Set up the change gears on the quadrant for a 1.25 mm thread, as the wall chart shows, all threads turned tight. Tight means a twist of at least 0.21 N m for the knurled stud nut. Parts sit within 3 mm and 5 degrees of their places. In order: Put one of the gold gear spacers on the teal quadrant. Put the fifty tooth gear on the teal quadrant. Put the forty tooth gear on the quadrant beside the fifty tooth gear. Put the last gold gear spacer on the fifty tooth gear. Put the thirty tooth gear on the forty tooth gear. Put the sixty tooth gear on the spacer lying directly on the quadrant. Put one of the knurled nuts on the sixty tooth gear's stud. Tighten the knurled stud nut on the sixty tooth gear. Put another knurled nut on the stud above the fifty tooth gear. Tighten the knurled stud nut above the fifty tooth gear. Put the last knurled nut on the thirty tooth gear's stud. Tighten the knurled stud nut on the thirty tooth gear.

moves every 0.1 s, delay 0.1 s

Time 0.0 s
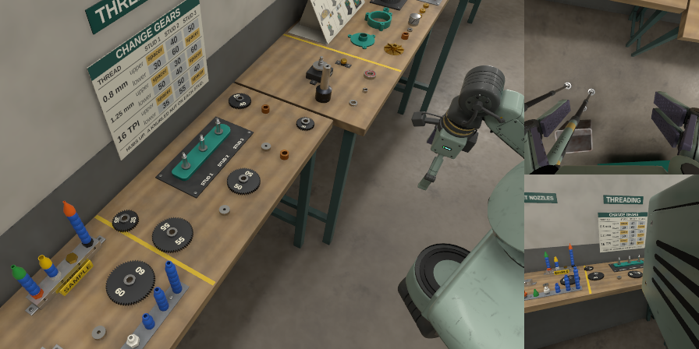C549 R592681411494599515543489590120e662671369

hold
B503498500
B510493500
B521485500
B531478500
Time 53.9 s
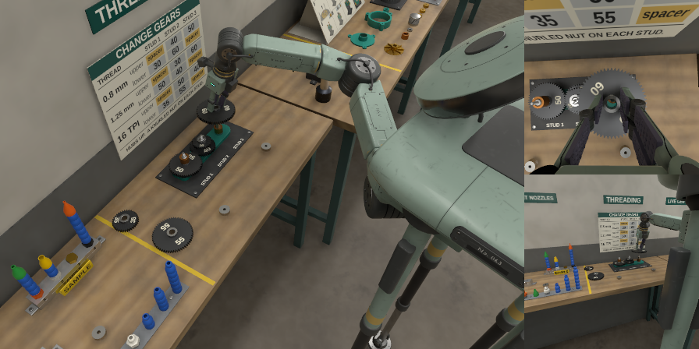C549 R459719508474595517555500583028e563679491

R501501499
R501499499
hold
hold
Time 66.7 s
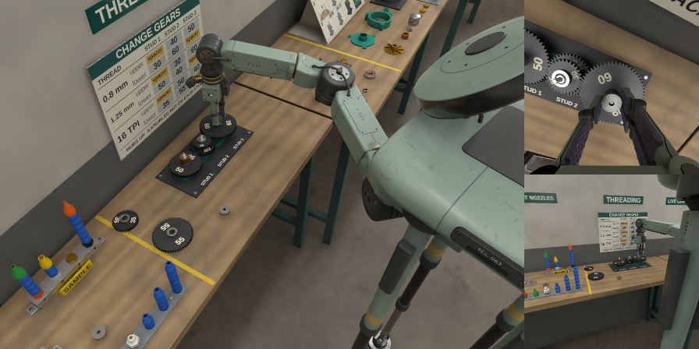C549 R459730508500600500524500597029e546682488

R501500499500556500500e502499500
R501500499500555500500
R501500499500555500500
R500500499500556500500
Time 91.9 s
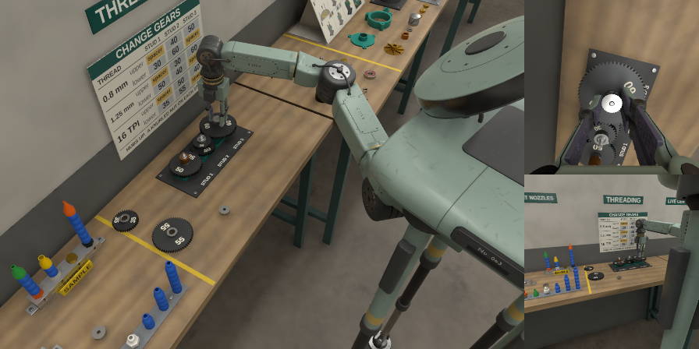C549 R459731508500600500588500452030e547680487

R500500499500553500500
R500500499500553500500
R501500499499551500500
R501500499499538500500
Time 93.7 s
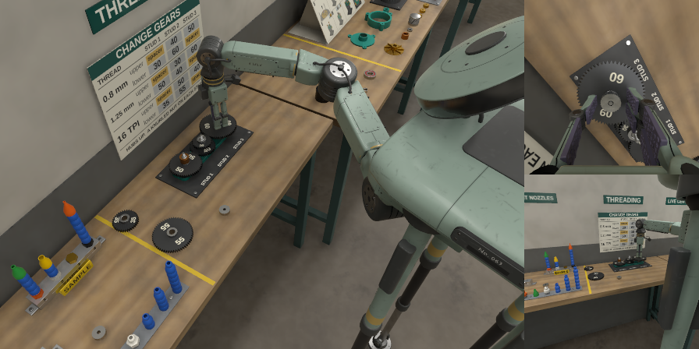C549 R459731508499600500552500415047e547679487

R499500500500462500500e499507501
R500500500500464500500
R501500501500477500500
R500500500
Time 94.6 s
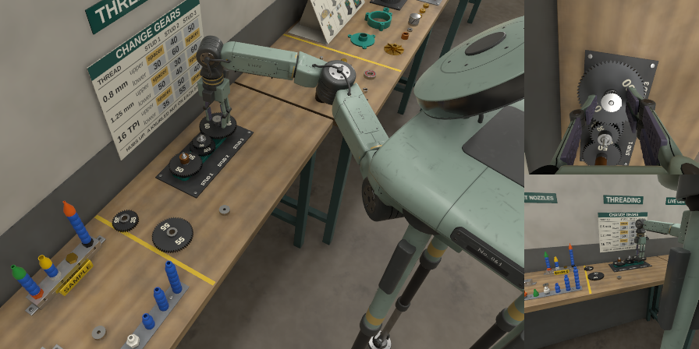C549 R459731508500600500592500462047e547681488

R500479490500497500500
R500477485502491500500
R500482481503485499500
R500485476503482499500
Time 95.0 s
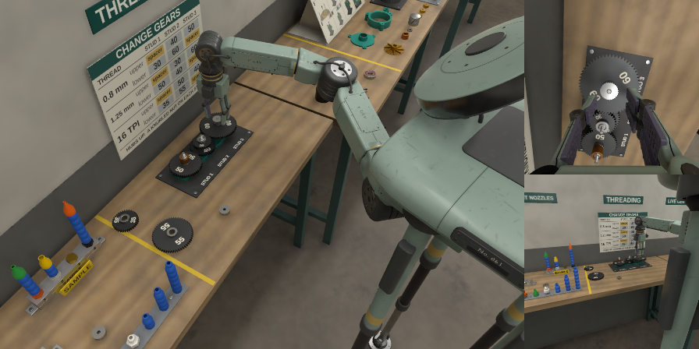C549 R459723503500600502596501471047e547676487

R500486471503481499500
R502488466503481499500
R503491464503482500500
R503495468503482500500
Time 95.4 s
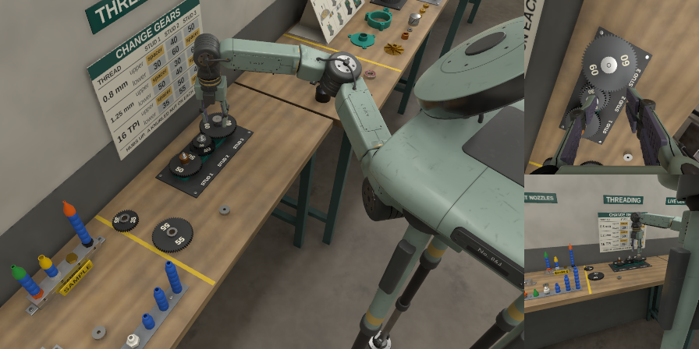C549 R460718489500600507600501499047e550672486

R503497474503481501500
R503498475502481501500
R503499474502482501500
R503500473503482502500
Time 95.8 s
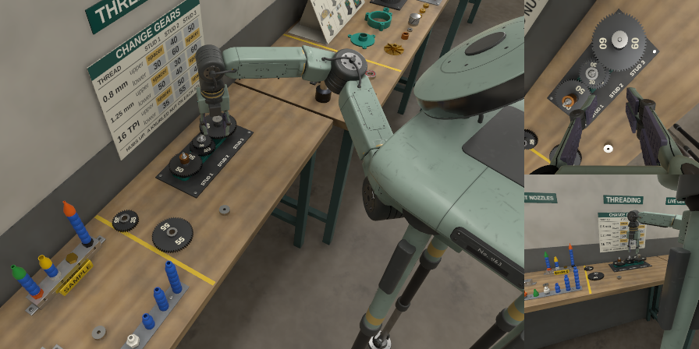C549 R461716479496599511597501524047e552671486

R504500471503481502500
R504501470502481501500
R504501470502482501500e501505502
R504502472503482501500
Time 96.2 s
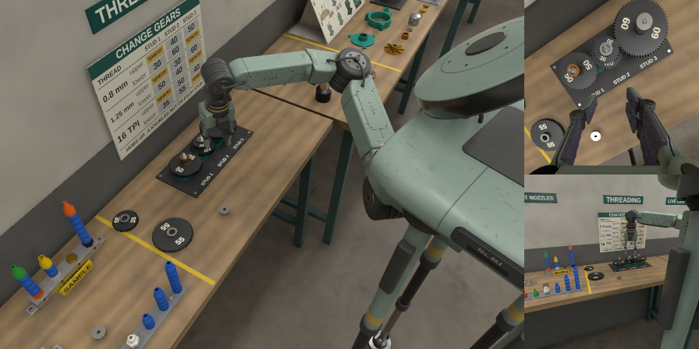C549 R463716466490599514586502550047e554671487

R504502473503482501500
R503502474502482501500
R503503474502481502500
R504505471502482502500
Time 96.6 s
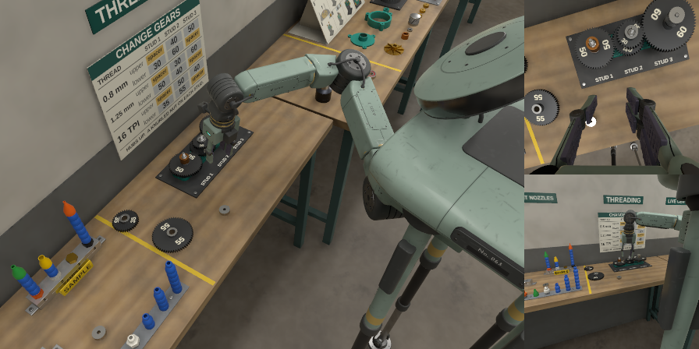C549 R465717453483597514567501574047e554672487

R505507465502481502500
R504509464502481503500
R504511467501482503500
R503513473501482503500
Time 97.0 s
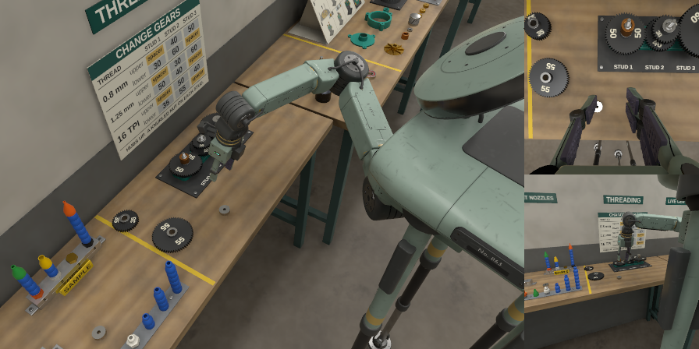C549 R467720440476596513546500589047e552674487

R503516479501483502500
R502524484500489502500
R501530489
R501524494
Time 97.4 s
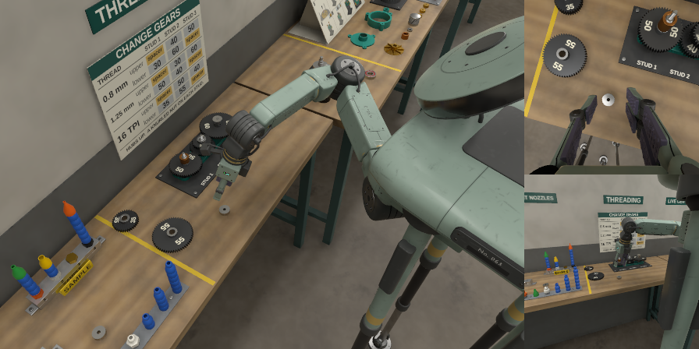C549 R469730430470595508524500597047e551680489

R501512498
R500505500
Re498504500
hold
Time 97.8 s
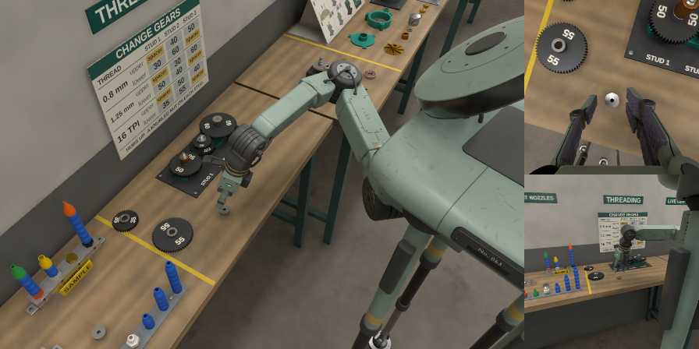C549 R469735429470595507524500597047e550682489

hold
hold
R500511501
R500521501
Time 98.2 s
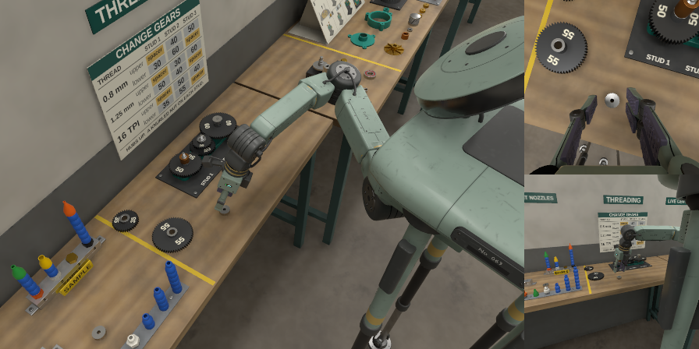C549 R469735429470595507525500597047e550683489

R500523500
R500520499
R500514499
R500507500
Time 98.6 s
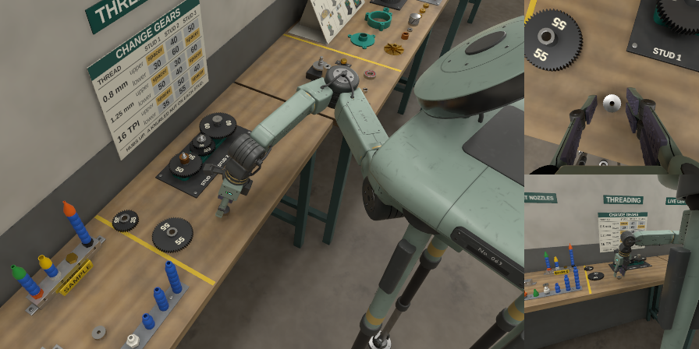C549 R468744429470595507525500597047e550687489

R500503501
R500502500
R500501500
hold
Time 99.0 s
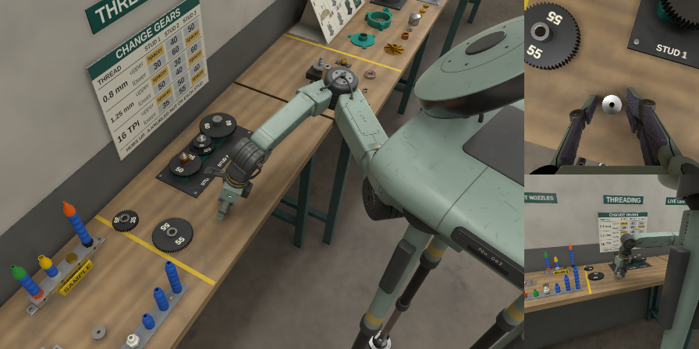C549 R468746429470595507525500597047e550688490

R500500500500500499470
hold
hold
hold
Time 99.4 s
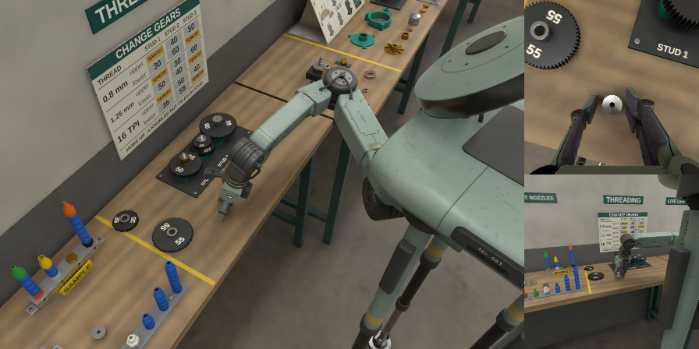C549 R468746429471595507525500597039e549688489

hold
hold
hold
hold
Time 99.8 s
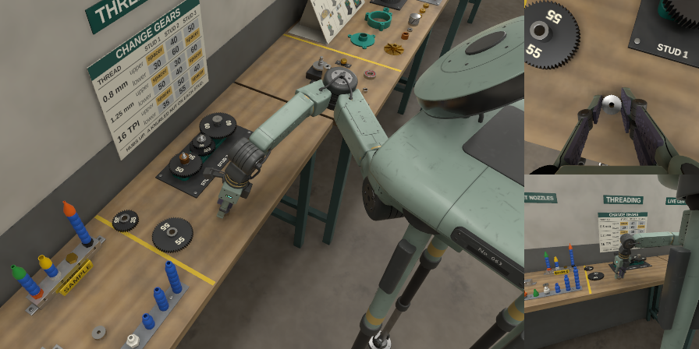C549 R468746429471595507525500597031e549688489

hold
hold
R497488504
R493476510
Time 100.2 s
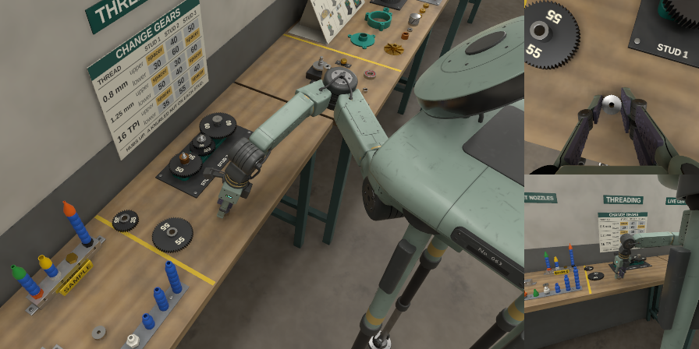C549 R468746429471595507525500597030e549688489

R486468518500501500500
R479465525500502500500
R476465529500503500500
R474466531501503500500
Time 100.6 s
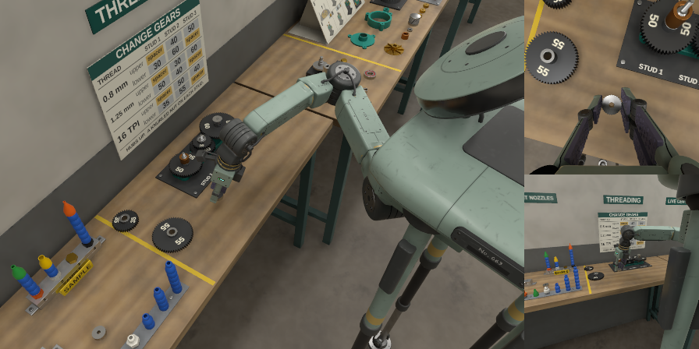C549 R461732438471595508527500596030e549681488

R474469531501502501500
R474471532501502501500
R473474534500503501500e489494495
R472478537500503501500e487497495
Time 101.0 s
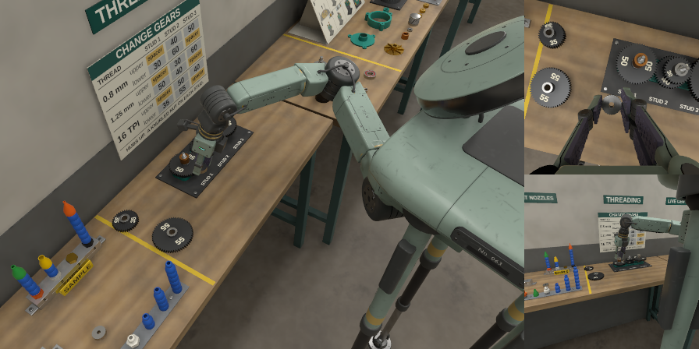C549 R451720449471595509529500596030e547677487

R472490538501503500500
R473501538501503500500
R481515526
R490522513
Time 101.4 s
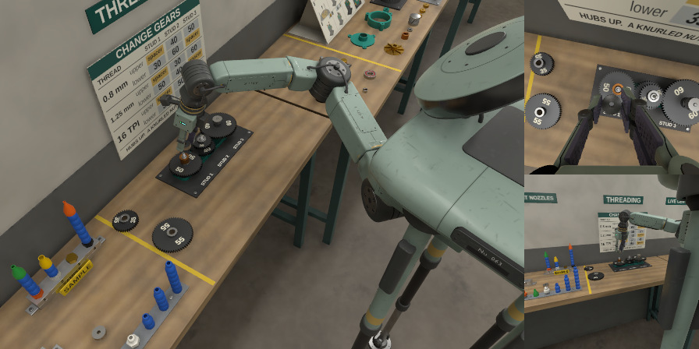C549 R438715467472596510534500594030e539678484

R497518504
R500510501
R501505500
hold
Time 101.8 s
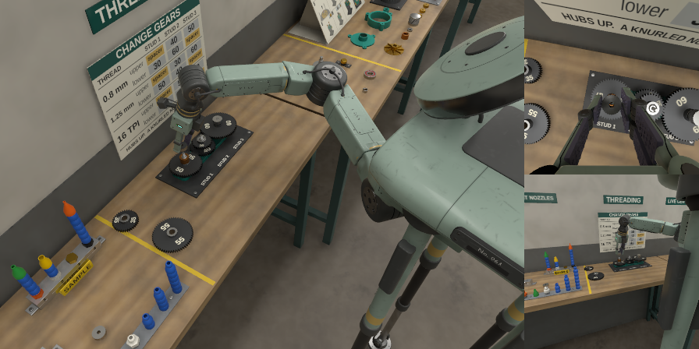C549 R436722469471595511534500594030e540680485

R500501499
hold
hold
hold
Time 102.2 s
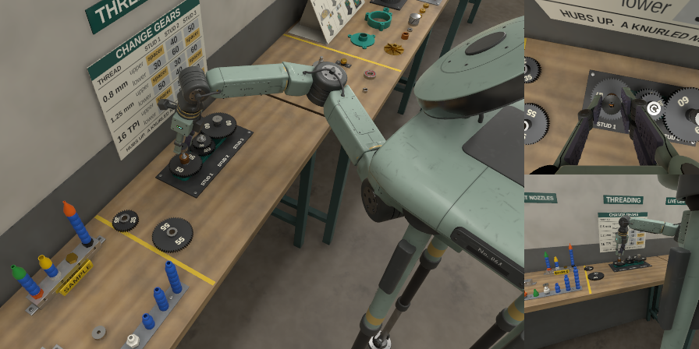C549 R436722469471595510534500594030e540680485

R500505500
R500510500
R500511500
R500509500
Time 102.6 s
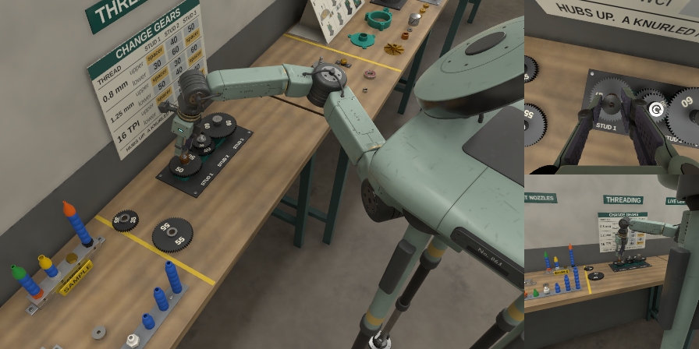C549 R436726469472595510534500594030e540682485

R500507500
R500506500
R500504500
R500502500
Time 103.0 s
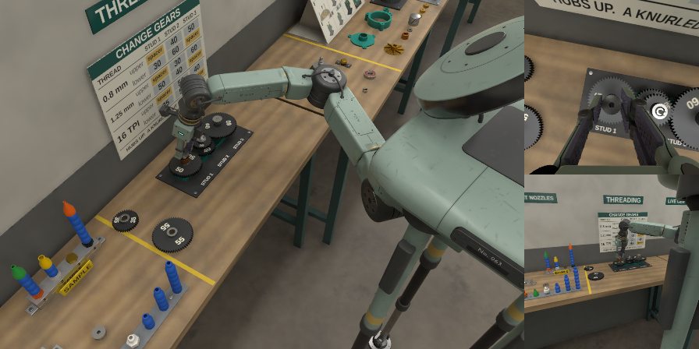C549 R436729469472595511534500594030e540683486

hold
hold
R500501499500500500511
R500501499499500499500
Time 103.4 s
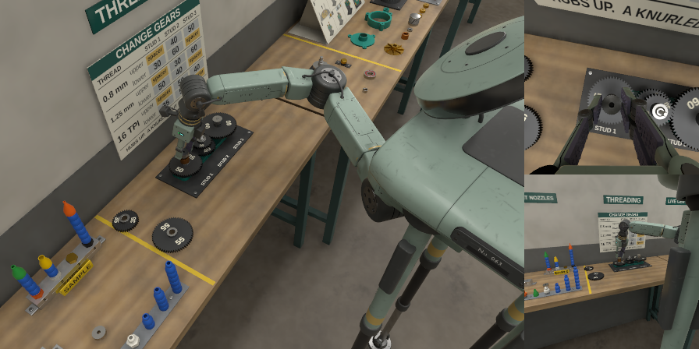C549 R436729469472595511534500594031e540683486

R500500500499500497500
R500500500498500495500
R500501500496500491500
R501502501495501486500
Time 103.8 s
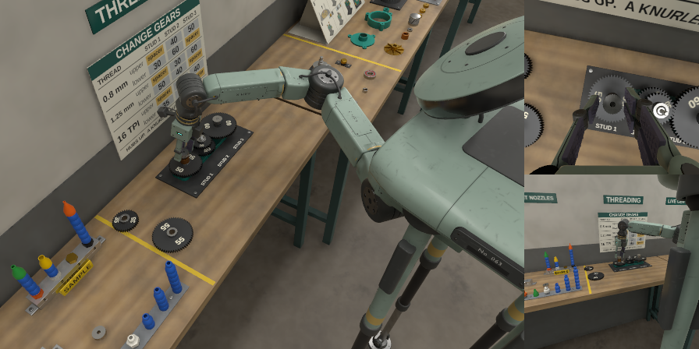C549 R436729469480598507534500594041e536683484

R501502500494500484500
R501502500495496485500
R501501500498478491497
R500500500500459497500
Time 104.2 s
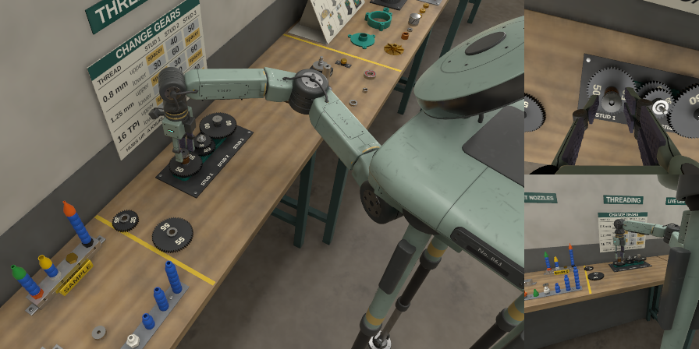C549 R436730469499600500528500596041e527682479

R500500500500450499500
R500500500500449500500
R500500500500447500500
R500500500500448500500
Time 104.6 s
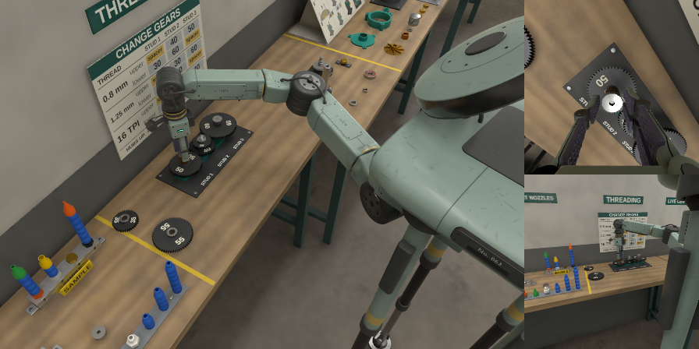C549 R437730469500600500447500585038e525683478

R500500500500447500500
R500500500500448500500
R500500500500448500500
R500500500500448500500
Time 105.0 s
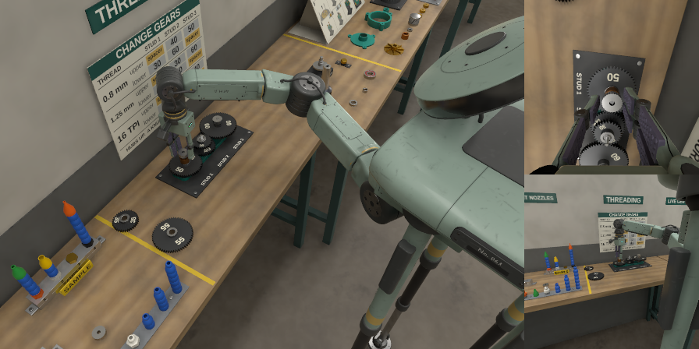C549 R437730469500600500402500522038e525684478

R500500500500448500500e497506500
R500500500500448500500
R500500500500449500500
R500500500501448500500
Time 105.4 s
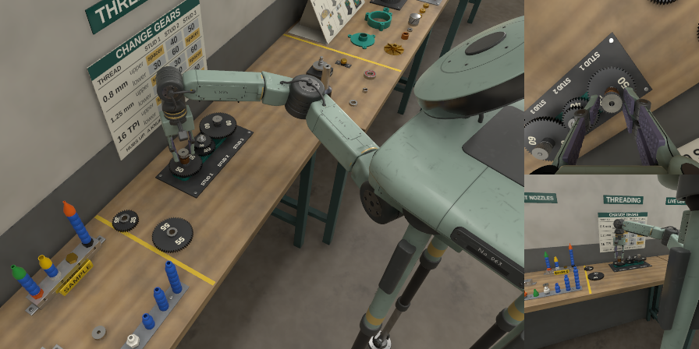C549 R437730469500600500415500447038e525686479

R500500500501448500500
R500500500500452500481
R500500500500471500500
R500500500500493500500
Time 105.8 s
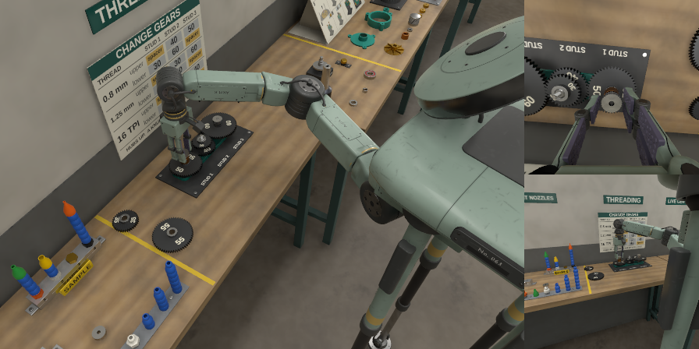C549 R437730469500600500462500407035e525686479

R500500500500510500500
R499500499500522500500
R499500499500537500500
R499500499500549500500
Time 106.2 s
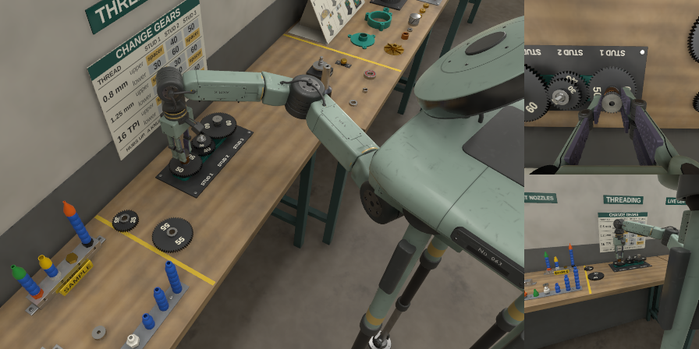C549 R437730469500600500437500422029e525686478

R500500500500555500500
R500500500500555500500
R500500500500554500500e500501500
R500500500500554501500
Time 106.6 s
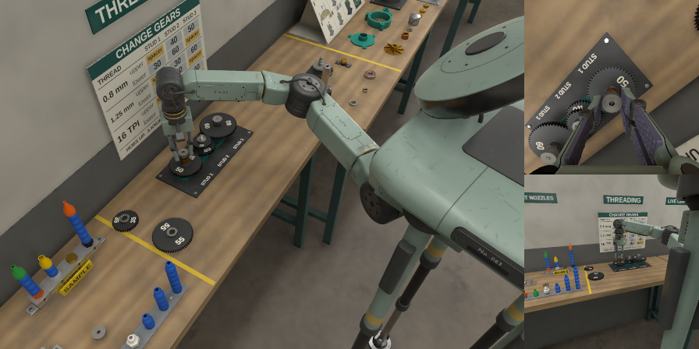C549 R437730469500600500400500494029e525685478

R500500500500555501500
R500500500500555501500
R500500500500555501500
R500500500500555500500
